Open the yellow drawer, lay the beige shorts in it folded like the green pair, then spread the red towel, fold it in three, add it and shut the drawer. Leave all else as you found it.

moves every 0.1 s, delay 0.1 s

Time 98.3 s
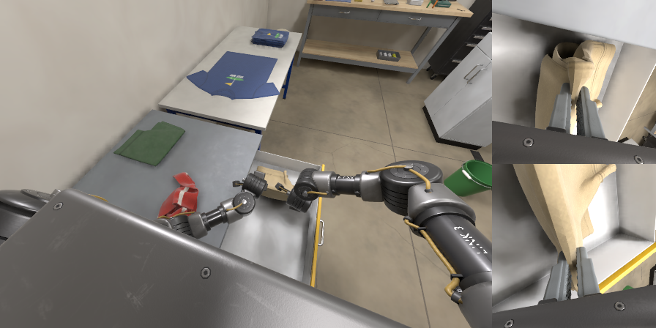C555 R561689339524584548526446580009e594589296 L517689353514585551526447581008e447643282 E520554

R493516478504500499500 L493516478504500499500e485504487
R493518478505500499500 L493517478504501499500e486504485
R493519478506500498500 L493519478505501498500e487503483
R493518478506500498500 L492519478506500498500
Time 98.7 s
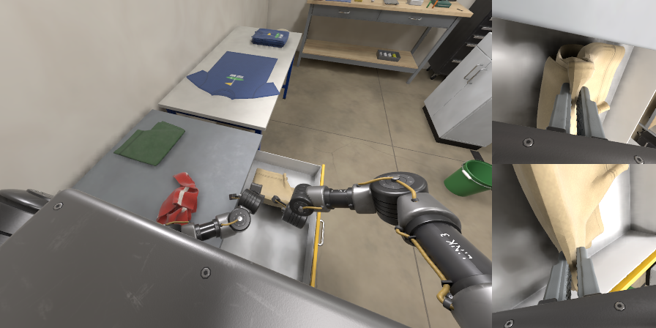C555 R558695330526581553525442577009e592597293 L514695344516581556525442577008e441644276 E520554

R493519479505500498500 L492519479506500498500
R493518481505500498500 L493518480505500498500
R494517483505500498500 L495517483505500498500
R496516485505500499500 L496516485505500499500
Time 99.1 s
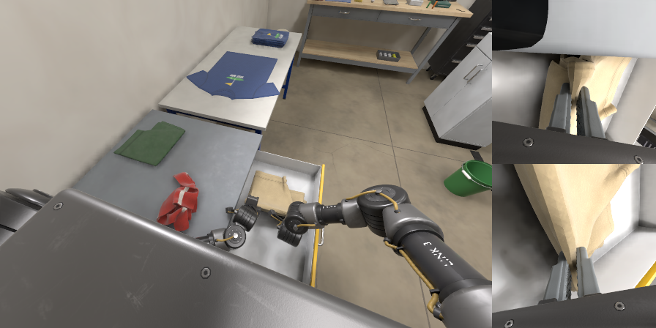C555 R556703321528576559523435572008e587605289 L511703336518576562524435573008e438645269 E520554

R496515488504500499500 L496515488504500499500
R497514489503500499500 L496514489503500499500
R497512491503500499500 L497512491502500499500
R497511492 L498511492502500499500e499500497
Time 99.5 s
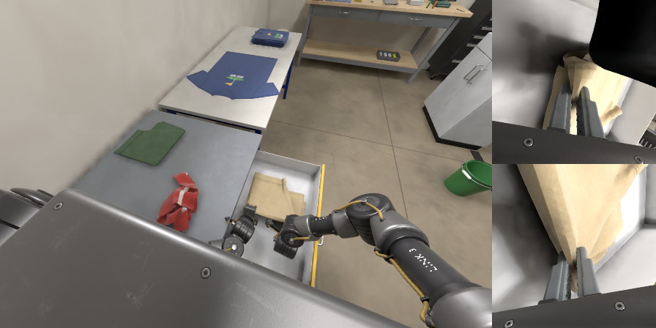C555 R554710316529572563522431569008e582611286 L510710330519572566522431569008e437645264 E520554

R498510494502500499500 L498510494503500499500
R499509496503500499500 L498509496
R499505498502500500500 L499505497
hold
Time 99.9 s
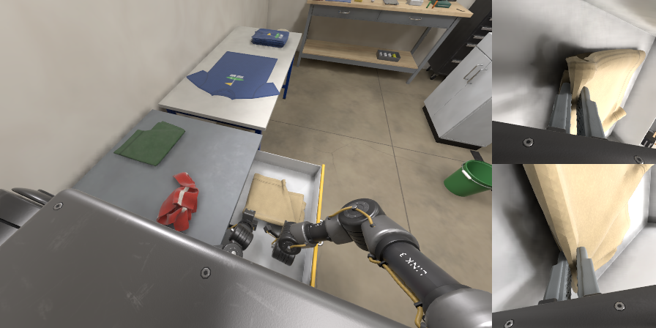C555 R553714313530569566521428566008e578614284 L509714328520570569521428566008e437646262 E520554

hold
hold
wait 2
L500501501
hold
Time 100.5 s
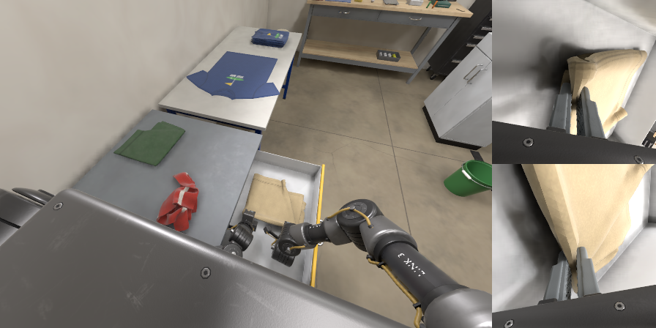C555 R553714313530569566521428566008e578614284 L509714327520570569522428566008e437646262 E520554

L500501501
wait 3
R500500499500500500510 L500499500501500500510
R500499498500500500518 L500499499501500500518
R500498498 L499499498500500500500
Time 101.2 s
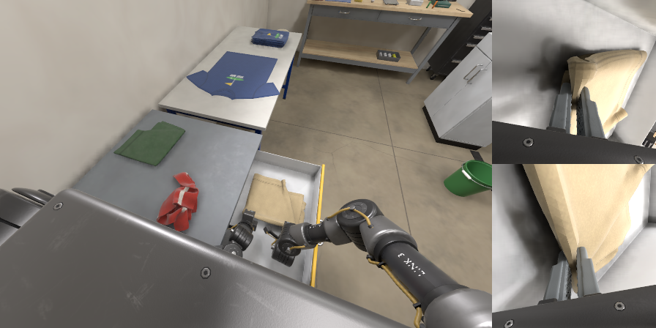C555 R553714313530569566521428566008e578614284 L509715328520570569522428566008e437646262 E520554

R499498498 L499498498
R498498496 L499498496
R497498493 L498498493
R497497490 L497498489
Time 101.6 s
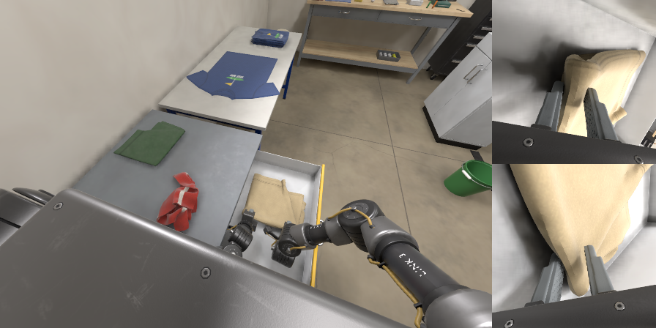C555 R553714312530569566521428566026e579614284 L508714327520570569521428566026e437646261 E520554

R496497487 L496497487
R495497485 L495497486
R495498485 L495497486
R496497487 L496496487
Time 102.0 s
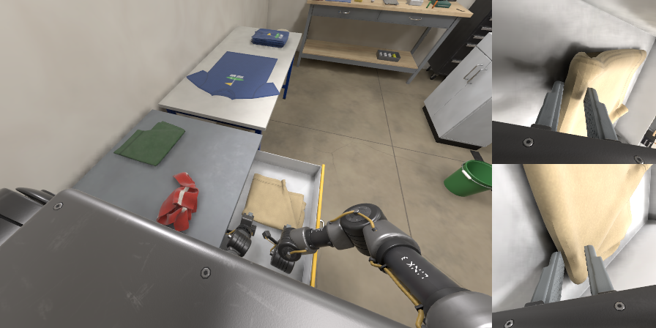C555 R551712307530569566521428566026e580616282 L507713322520570569522428566026e435645258 E520554

R496496488500500500503 L497495488500500500503e495500495
R497494488498500500500e506504494 L497494489498500501500e494500497
R498491490496500501503 L498491490496500501505e495499497
R499486492496500502500 L499486491496500501500e496499496
